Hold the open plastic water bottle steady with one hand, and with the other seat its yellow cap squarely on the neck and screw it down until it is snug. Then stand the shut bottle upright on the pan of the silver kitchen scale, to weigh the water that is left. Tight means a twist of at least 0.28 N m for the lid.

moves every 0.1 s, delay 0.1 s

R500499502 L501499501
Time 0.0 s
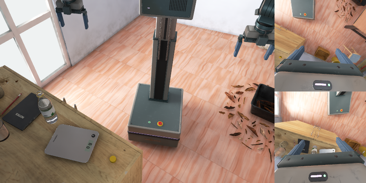C548 R424648485500600500599500484110e379599564 L617649431500600500599500483110e653535490

R500501502 L501501501
R500506502e500505500 L501506501e499507499
R501514502e501510500 L501514501e499515499
R500522502e501519500 L501522501e499523499
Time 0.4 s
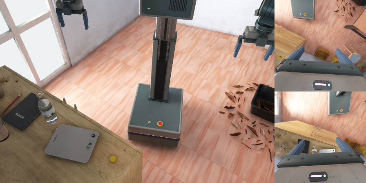C548 R423651486500600500599500484110e379601564 L617651431500600500599500483110e653537490

R501529502e498538498 L501529501e499528497
R500532501e498545498 L501532501e499530496
R500532501e498543498 L500532501e499530496
R500529501e499534499 L500529501e499529498
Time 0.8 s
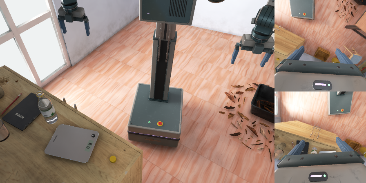C548 R424659485500600500599500484110e379611564 L617660431500600500599500483110e653544489

R500527502e500528500 L501527501e499528499
R501525503e500525500 L501526502e499528500
R501526503e500526500 L501527502e499528499
R501527502e500527500 L501527501e499528499
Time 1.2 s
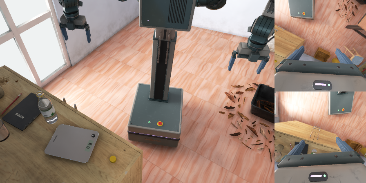C548 R424670485500600500599500484110e379624564 L617670431500600500599500483110e653556489

R500527502e500528500 L501528501e499528498
R500527501e500528500 L501527501e499528499
R500525502e501523501 L501525501e499527500
R500520502e503507503 L501520501e499525504
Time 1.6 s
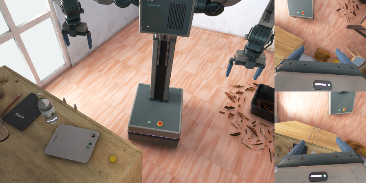C548 R424678485500600500599500484110e379631564 L617679431500600500599500483110e653563489

R500512502e503500503 L501512501e498517503
hold
hold
hold
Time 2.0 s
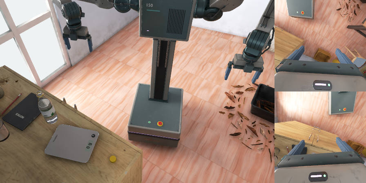C548 R423682486500600500599500484110e379633564 L617683431500600500599500483110e653569490

hold
R499503499500502498482 L502501503500498503460
R498507495500504496500 L503502505499495507460
R496515489500508492500e496534494 L504504507499491513460
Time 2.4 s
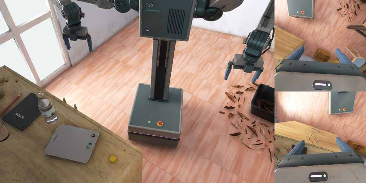C548 R423684485502600500598498482110e379636564 L617683431498600500599502485110e656571491

R495522484500512489500e497526494 L505505509499488517500
R494528481501515487500e499528496 L504508509500487520461
R493530480501517485500e500543493 L502511508500486521500
R493531481502518485500e501560491 L499514505500487522500
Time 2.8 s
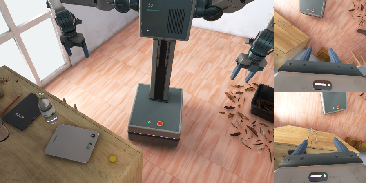C548 R421691479514599500594487470092e378643562 L618685433480598497598520497054e673584498

R493531482503518485500 L496516502500487521500
R493525486503515487500 L494514499500490518500
R495520490503512490500 L494513497501492514500
R496516493502509492500 L494511497501493511500
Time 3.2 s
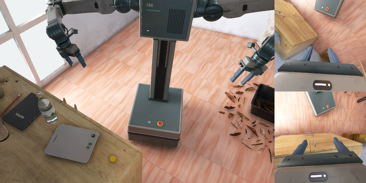C548 R419700473530595499583473452092e379662560 L617690434459591493590542510054e694618506

R496514494502509493500e501514499 L495509497501494510500e512586506
R495515493502510492500 L490511495501493511500e507601504
R494519491503513489500 L483516490501491515500
R493522488504515487500 L476521484502489517500
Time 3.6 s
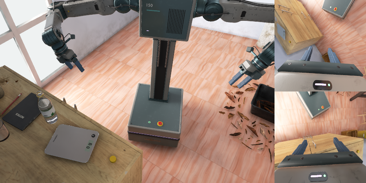C548 R418706470540592498573466441092e381670560 L614695431446584490582555519054e698653508

R491523487504516486500 L469522479503488518500
R490522488504517487500 L464522476504487518500
R488522488504518487500 L459521471506486518500
R487521489504518486500 L455522467508485518500
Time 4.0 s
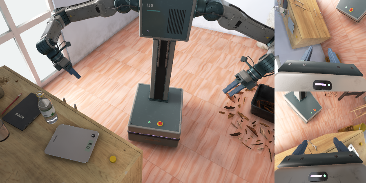C548 R415713466552585494557460428092e382677559 L605701424434573485567567530054e692682506

R486521488504519486500 L450521463510485517500
R485519488504520486500 L446521461512485516500
R483518487504520486500 L443519459513486515500
R482516488504521486500 L441517460514486515500
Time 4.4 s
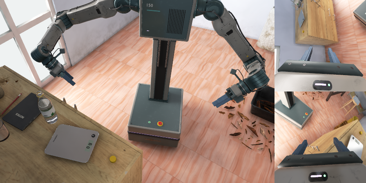C548 R410720462563576486533457416092e384683560 L589709412423561480547574548054e668714497

R480514488503521486500 L440515461515487514500
R479512488503521487500 L439514462517487513500
R478510487503521487500 L438513464518488511500
R478509486502521488500 L437512465518489510500
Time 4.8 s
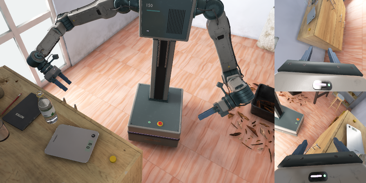C548 R404725457570567473505458409092e386686560 L569714398417552478526570567054e638731486

R477507486502522488500 L436511467518490509500
R477506486502522488500 L436510468518490508500
R476504486502522488500 L435510471518490507500
R476502485501522488500 L434510472518491506500
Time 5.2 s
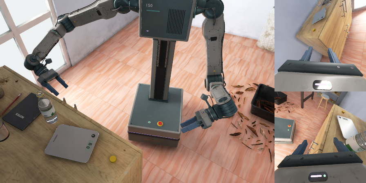C548 R396728452570558458477462410092e387688561 L548718386414547479511556582054e611734478

R476501485500522488500 L433510474518491505500
R476500485500522488500 L433510476518491504500
R477499484500522488500 L433511478518491503500
R478498484500521487500 L433512479518491502500
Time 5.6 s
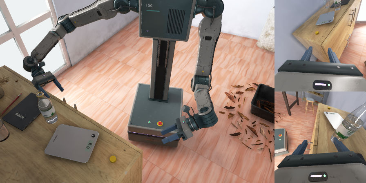C548 R387729446564548439447469421092e388690562 L522723376414547481498535594054e585729470

R480498483500521487500 L433513480517490501500
R482497483500520486500 L433515481517489499500
R485497483500520485500 L434517483516488498500
R489496482499520484500 L436519484516488497500
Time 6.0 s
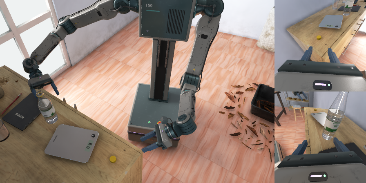C548 R380729440555538426426480435092e389692562 L499728369416550481487516598054e568720465

R493496482499519484500 L443520486514488497500
R497496482499518484500 L452520487511489497500
R501496484499514486500 L466516490508490497500
R503496488499511488500 L479512493505493497500
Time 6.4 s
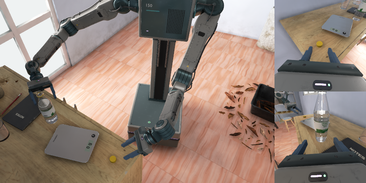C548 R378729434546530416413493450092e390695562 L483734365419555479477503597054e560713462

R503497493 L490506496
L497502499501498499500
L501499500
hold
